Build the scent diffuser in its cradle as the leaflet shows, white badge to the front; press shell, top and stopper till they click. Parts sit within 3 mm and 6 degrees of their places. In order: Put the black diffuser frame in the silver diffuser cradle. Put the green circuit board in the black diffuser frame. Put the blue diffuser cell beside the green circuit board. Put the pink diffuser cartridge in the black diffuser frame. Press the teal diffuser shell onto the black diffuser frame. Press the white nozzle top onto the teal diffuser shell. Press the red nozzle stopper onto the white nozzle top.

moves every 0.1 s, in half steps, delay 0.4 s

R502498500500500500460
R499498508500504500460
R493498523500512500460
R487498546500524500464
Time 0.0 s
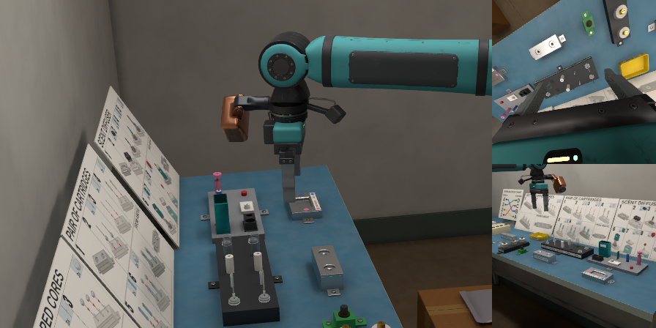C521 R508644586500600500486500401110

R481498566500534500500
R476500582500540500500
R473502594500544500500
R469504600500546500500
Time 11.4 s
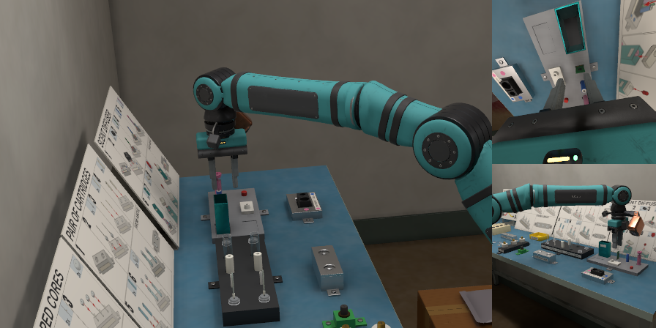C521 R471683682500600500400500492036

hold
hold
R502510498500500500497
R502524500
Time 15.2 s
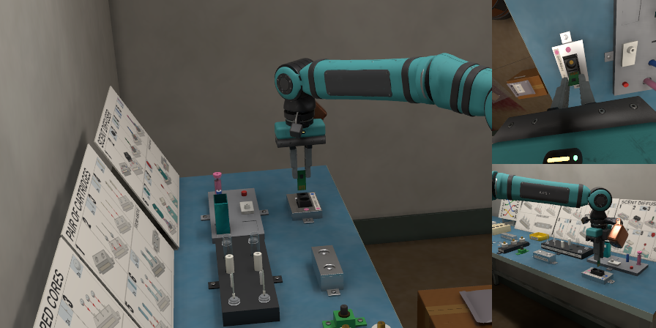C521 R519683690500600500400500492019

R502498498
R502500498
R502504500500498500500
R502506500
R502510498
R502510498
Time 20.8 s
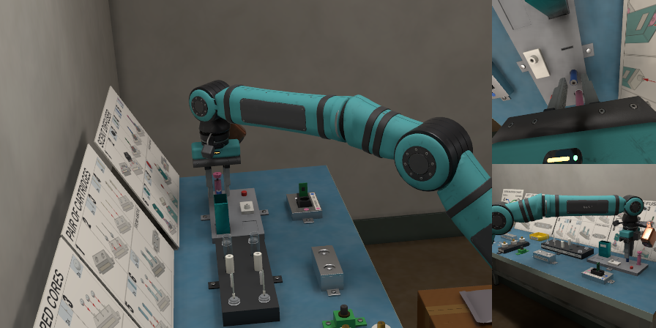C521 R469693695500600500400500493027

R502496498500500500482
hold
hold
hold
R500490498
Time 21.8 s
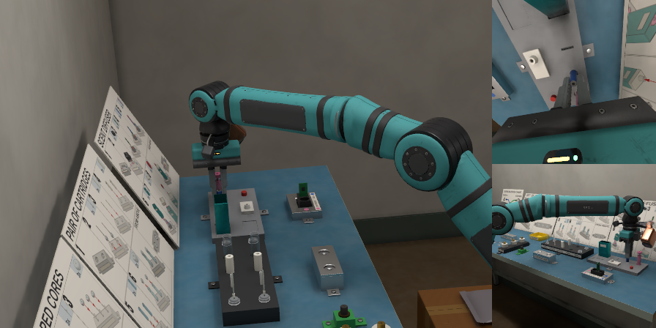C521 R469693695500600500400500493012

R581428496
R603438495
R615452496
R619462496500498500500
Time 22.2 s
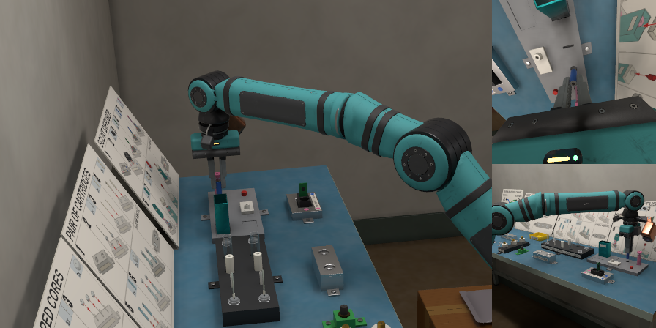C521 R470686695500600500400500493012

R621468494
R623474495
R623488494
R623504496
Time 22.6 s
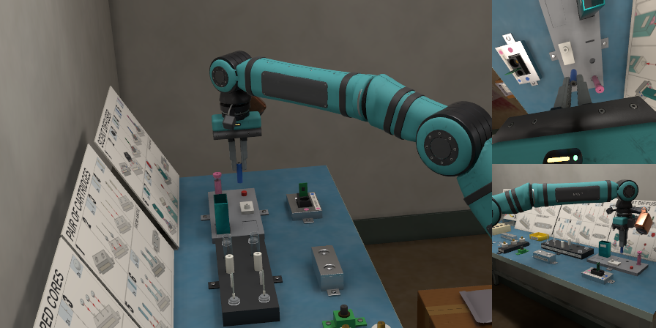C521 R485676695500600500400500493012

R603526494
R569546496
R532554497
R512550499
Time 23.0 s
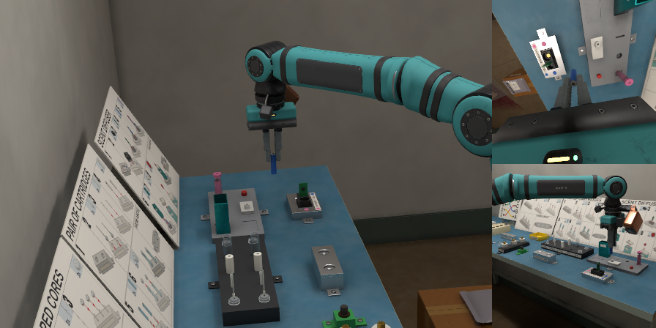C521 R505672694499600500400499492012

R504534498
R504520496
R502508498
R502502498
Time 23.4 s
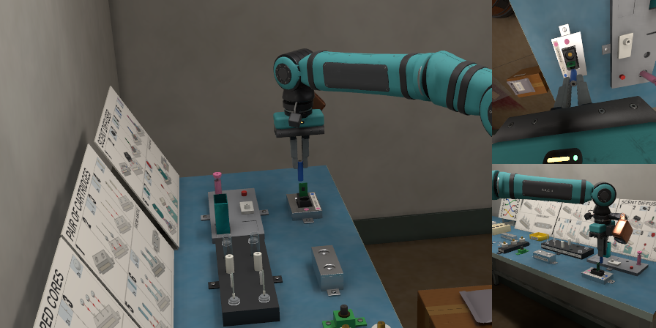C521 R518680694500600500400500492012

hold
hold
hold
hold
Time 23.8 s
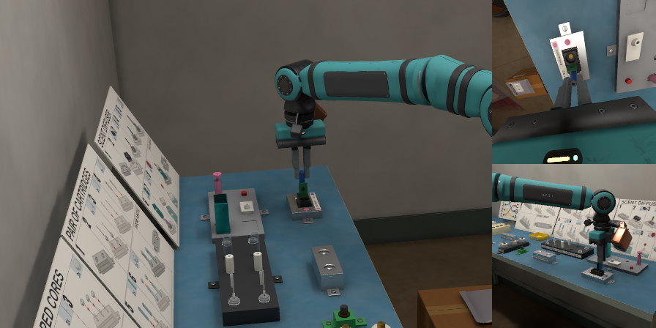C521 R518684694500600500400500492012

R500500498
R500504498
R500506498
R502508498
R502508498
R502508498
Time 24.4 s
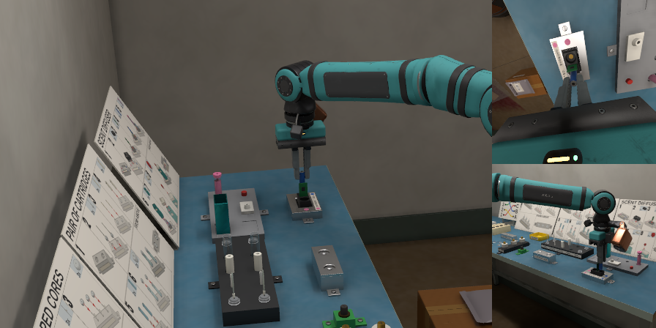C521 R518684694500600500400500492012

R502508498
R502508498
R502508498
R500508498
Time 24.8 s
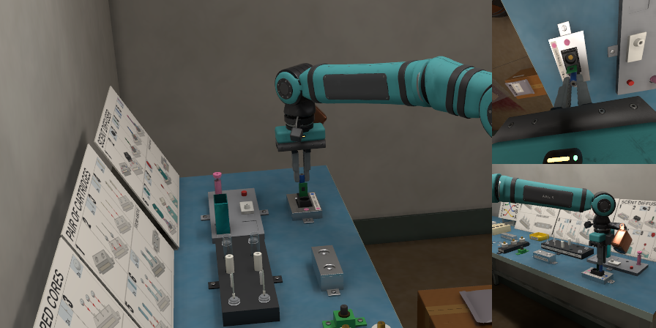C521 R518686694500600500400500492012

R500510498
R500508496
R502506496
hold
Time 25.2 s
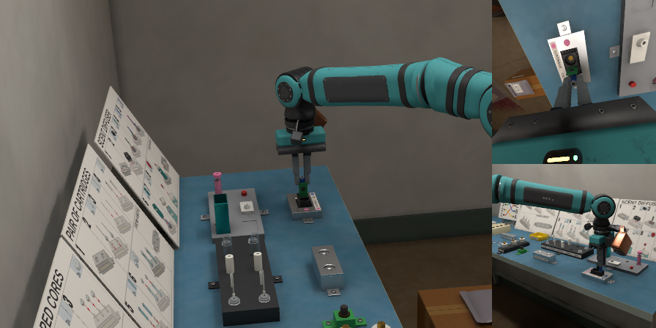C521 R518688694500600500400500492012

R502498498
hold
hold
hold
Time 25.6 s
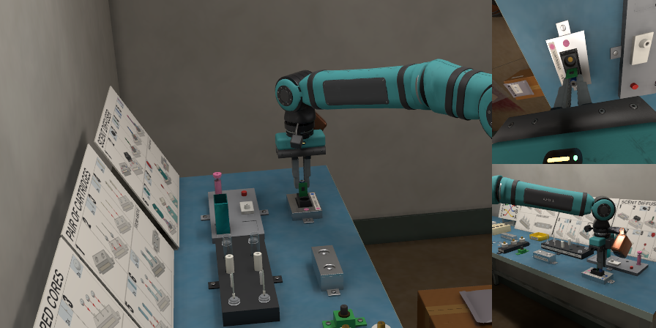C521 R518690694500600500400500492012

hold
hold
hold
R502496498500500500522
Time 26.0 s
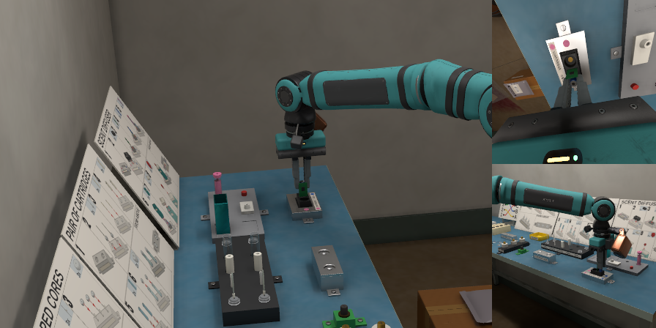C521 R518690694500600500400500492012

hold
hold
hold
R502492498
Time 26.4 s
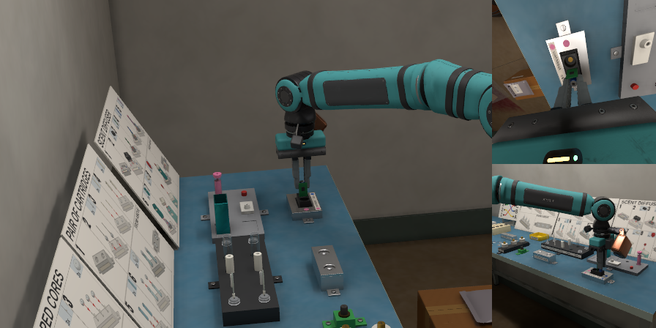C521 R518690694500600500400500492012

R502476498
R496456498
R482440503
R459434509
R430442518
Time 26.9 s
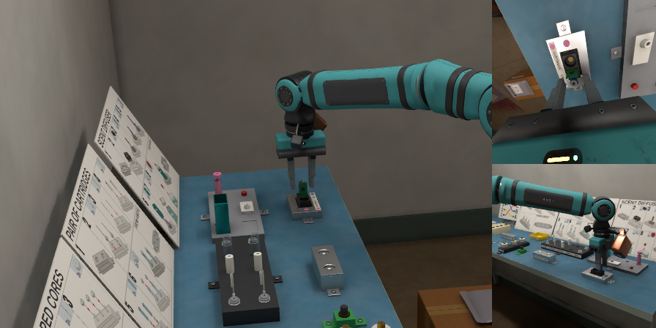C521 R518689694500600500400500492034

R406454525
R391466529
R385474529
R385480531
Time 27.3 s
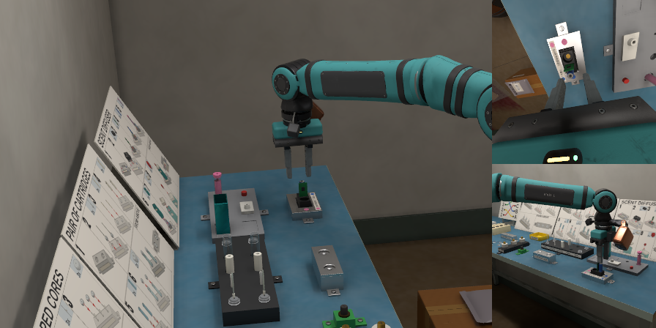C521 R514680695500600500400500492034

R383484529
R383494531
R387504529
R404516524
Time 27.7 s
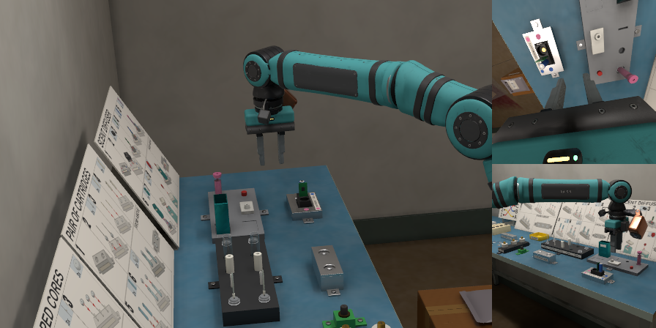C521 R499675699500600500400500492034

R424524518
R453526510
R471524506
R488516501
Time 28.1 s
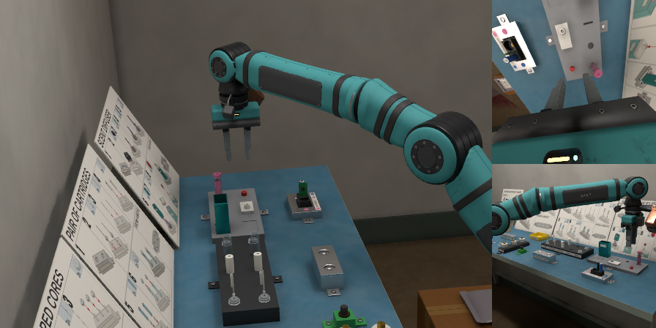C521 R479674705500600500400500492034

R496512500
hold
hold
hold
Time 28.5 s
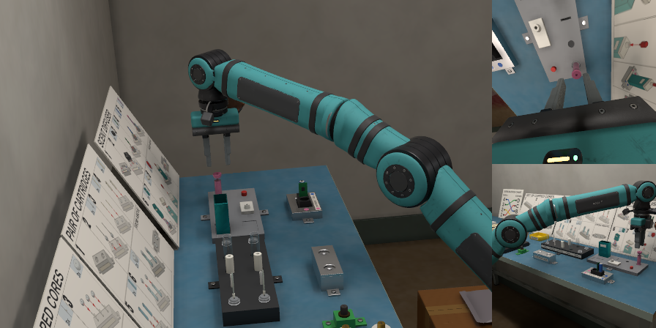C521 R469678708500600500400500492034

R500508496
R500520496500502500500
R502528496
R502528498
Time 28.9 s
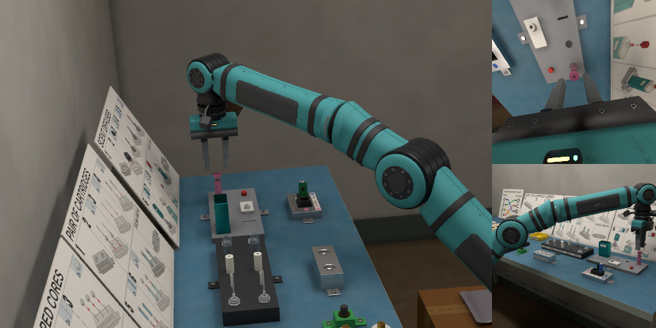C521 R468680708500600500400500492034

R502522498
R502516498
hold
hold
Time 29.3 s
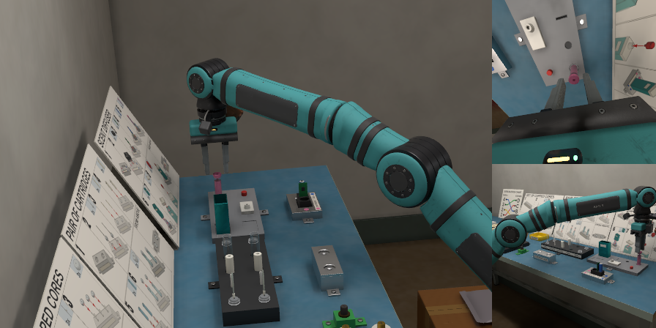C521 R468684708500600500400500493034

hold
R502496498502500500483
hold
hold
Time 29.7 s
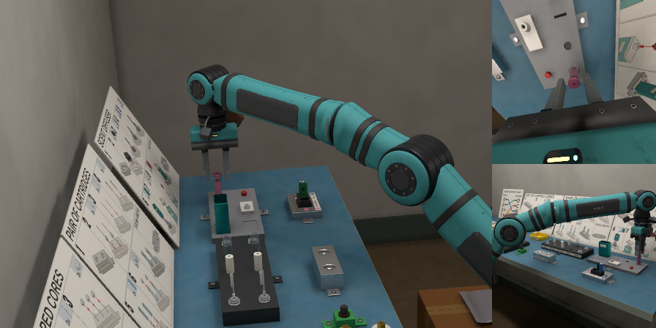C521 R468687708500600500400500493034

hold
R502494496
R502486496
R502472496498500500500
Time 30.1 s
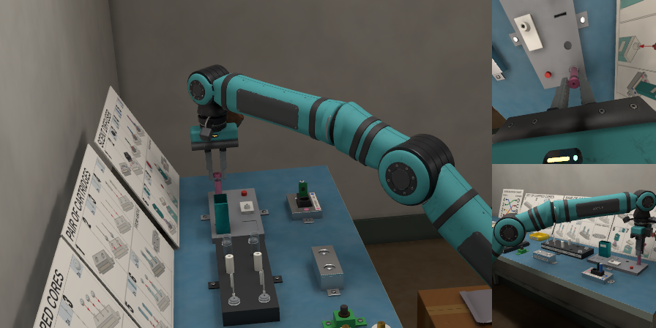C521 R468687708500600500400500493020

R506452496
R517438493
R548436479
R581440464
R608446452
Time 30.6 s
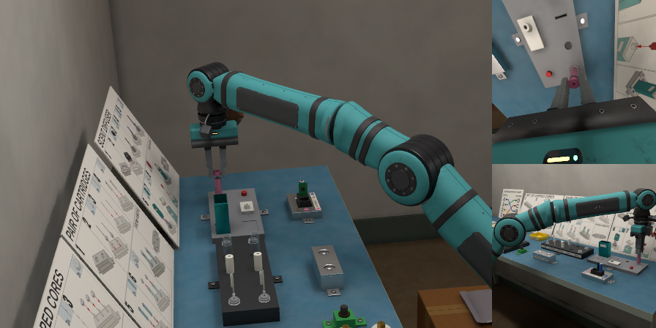C521 R468683708500600500400500493020

R618454449
R620464449
R620470449
R620472447502498500500
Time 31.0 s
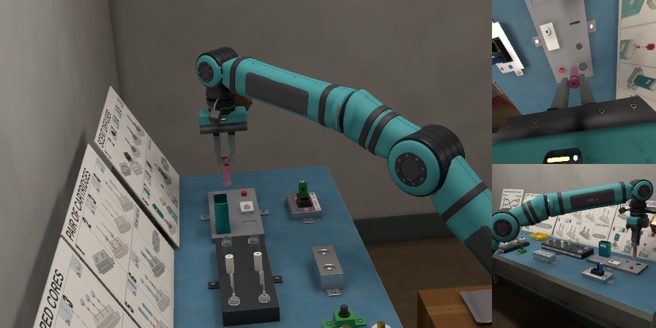C521 R479674703500600499400500493020

R621474445
R621482445
R614496449
R581524464
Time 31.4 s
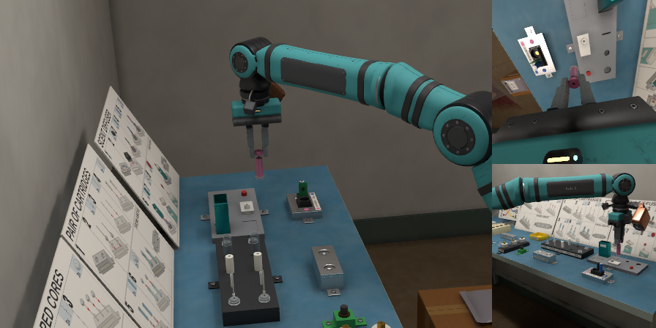C521 R496669696500600499400500493020

R544548481
R515556493
R504546496
R502528496
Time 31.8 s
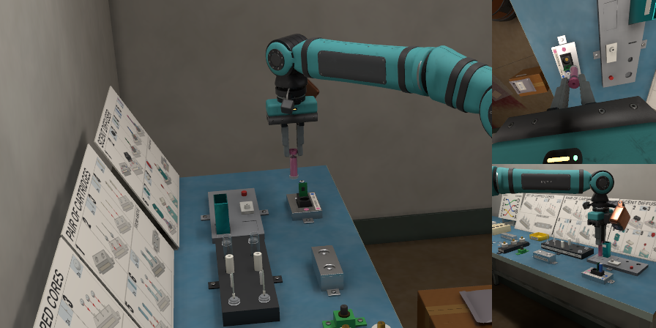C521 R516667687500600500400500492020

R502514496
R502506498
hold
hold
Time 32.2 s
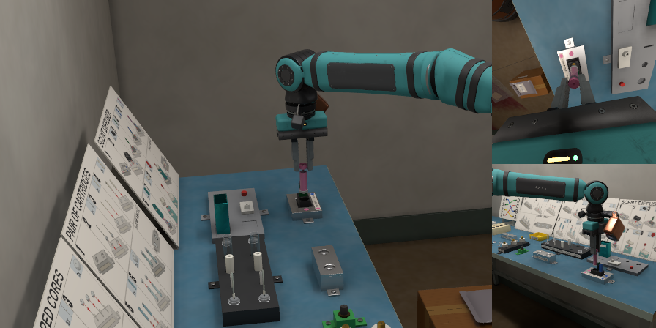C521 R519676686500600500400500492020

hold
hold
R500500498500498500500
R500504498
R500508498
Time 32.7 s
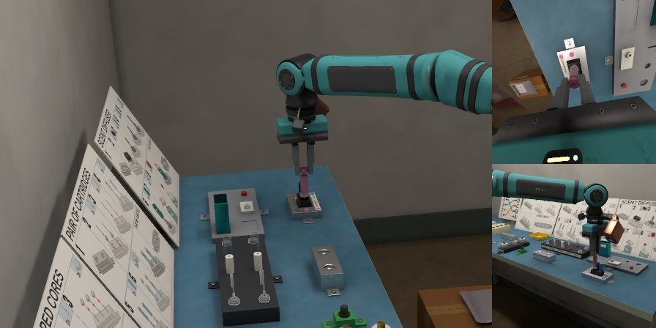C521 R519678686500600500400500492020

R500508498
R500508498
R502508498
R502508498
R502510498
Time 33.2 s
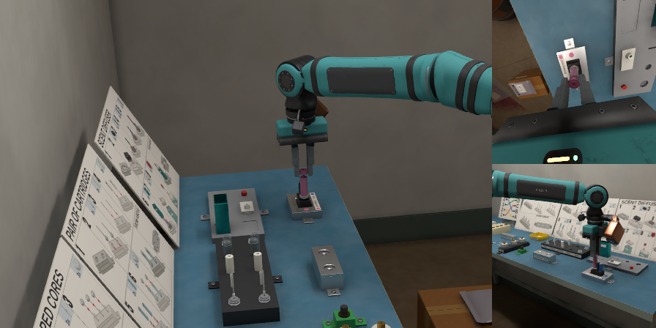C521 R519679686500600500400500491020

R502510498
R502510496
R502508496
R502508498
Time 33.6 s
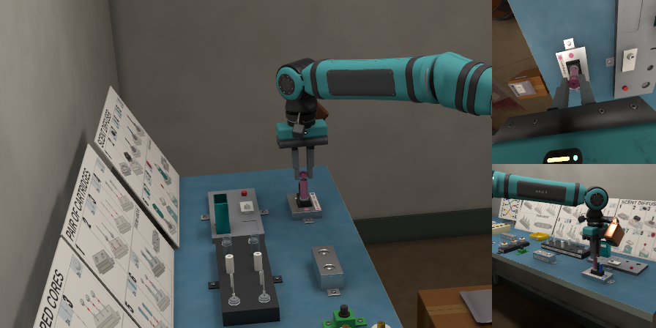C521 R519681686500600500400500491020

R500504498
hold
hold
R502498498500500500524
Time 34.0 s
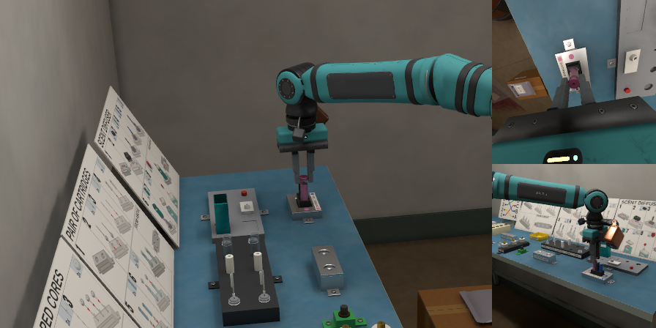C521 R519683686500600500400500491020

hold
hold
hold
R500492498
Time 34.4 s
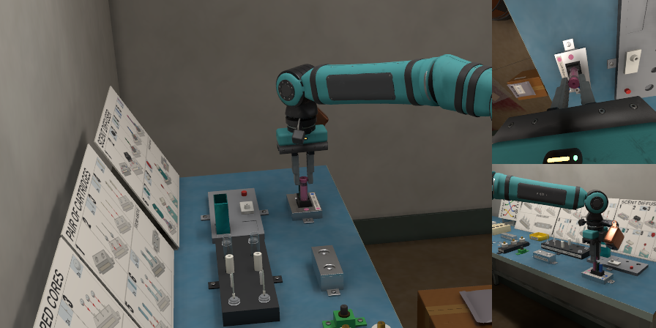C521 R519684686500600500400500491030

R500476498
R495456493
R470446481
R439446466
R408458454
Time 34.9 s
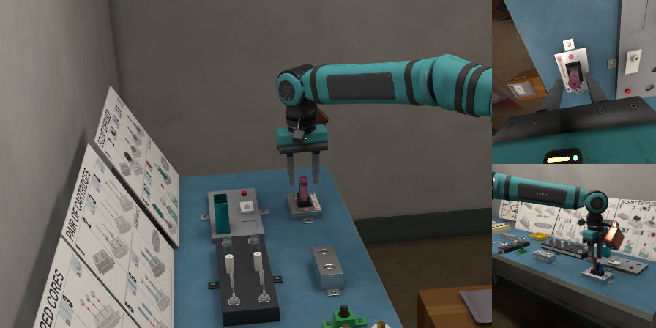C521 R519684686500600500400500491044

R390468444
R381478439
R377486435500502502500
R377492435
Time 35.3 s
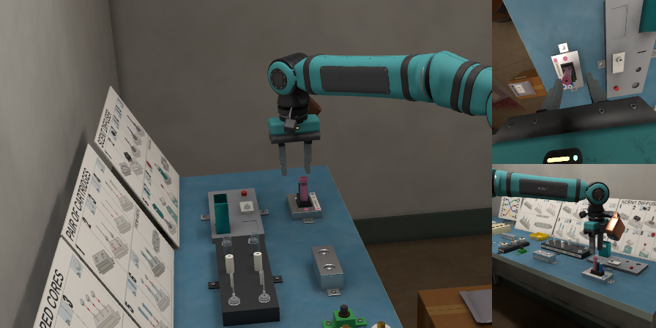C521 R513676683500600500400500491044

R381498438
R394504446
R411510453
R440516465
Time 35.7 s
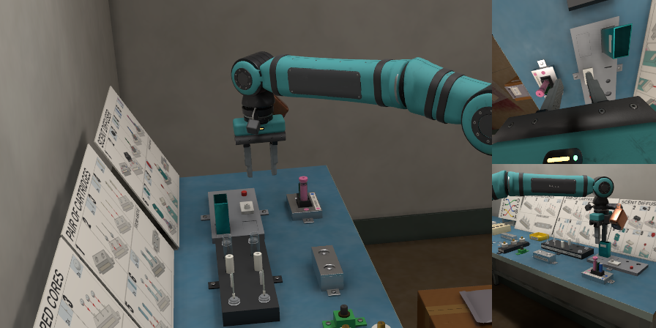C521 R492673673500600500400500492044

R465518479
R485518489
R494512496500502500500
hold
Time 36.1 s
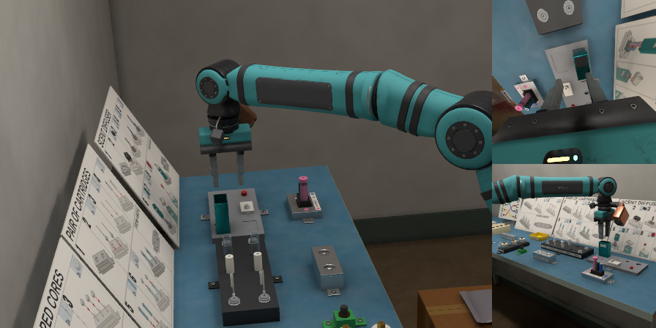C521 R475674665500600500400500492044

hold
R502498498
hold
hold
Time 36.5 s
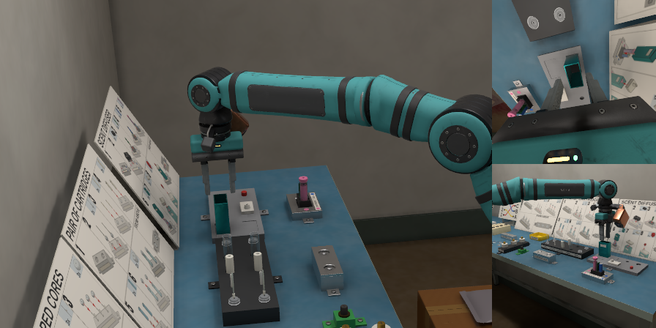C521 R471677663500600500400500493044

R502514498
R502530498
R502542498
R500542498
R502534498
R500524498
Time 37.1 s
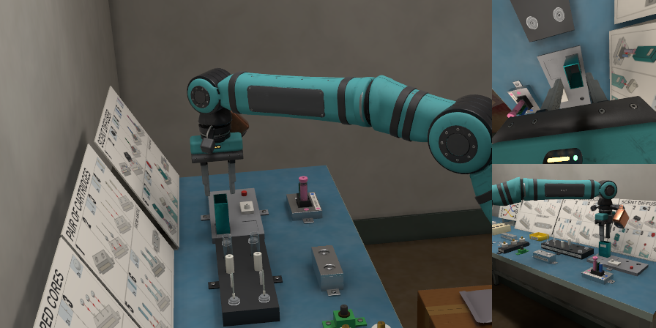C521 R471678663500600500400500493044

hold
hold
R502498498
hold
